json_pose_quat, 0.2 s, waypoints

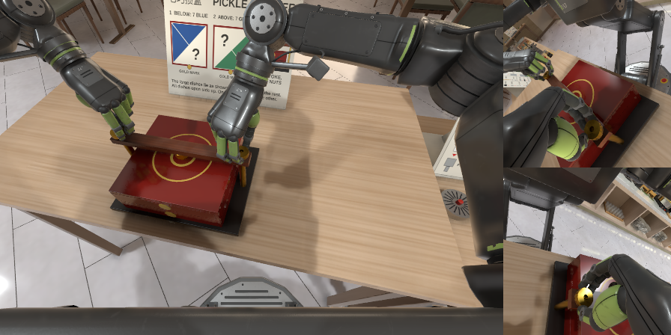R 380 20 153, 1 -2 -100, -80 60 -2, 20, tips 10 28 123, 24 62 125, 6 63 125, -10 41 63, -21 39 57. L 442 290 154, -1 -1 -100, 54 84 -2, 6, tips 1 -39 120, 25 -62 126, 5 -58 124, -10 -43 56, -22 -42 51. Base. Head 0 55. Camera 97 0 505, 57 0 -82, 0 -100 0
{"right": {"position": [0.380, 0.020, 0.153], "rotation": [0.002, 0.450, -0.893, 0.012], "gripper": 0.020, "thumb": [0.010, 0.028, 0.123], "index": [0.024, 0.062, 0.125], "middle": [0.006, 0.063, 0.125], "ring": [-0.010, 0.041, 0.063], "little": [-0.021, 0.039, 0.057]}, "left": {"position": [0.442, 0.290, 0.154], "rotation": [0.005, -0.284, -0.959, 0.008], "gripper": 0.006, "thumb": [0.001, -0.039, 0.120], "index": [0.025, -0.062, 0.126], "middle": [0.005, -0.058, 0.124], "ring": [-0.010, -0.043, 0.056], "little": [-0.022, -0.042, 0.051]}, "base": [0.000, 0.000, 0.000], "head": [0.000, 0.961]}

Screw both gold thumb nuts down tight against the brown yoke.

{"right": {"rotation": [-0.001, 0.237, -0.971, 0.009], "gripper": 0.004, "thumb": [0.019, 0.057, 0.112], "index": [0.021, 0.046, 0.119], "middle": [0.005, 0.049, 0.118], "ring": [-0.010, 0.041, 0.060], "little": [-0.020, 0.039, 0.055]}, "left": {"position": [0.440, 0.294, 0.154], "rotation": [0.007, -0.282, -0.959, 0.006], "gripper": 0.000, "thumb": [0.017, -0.059, 0.113], "index": [0.021, -0.044, 0.119], "middle": [0.005, -0.048, 0.119], "ring": [-0.011, -0.043, 0.056], "little": [-0.021, -0.041, 0.052]}}
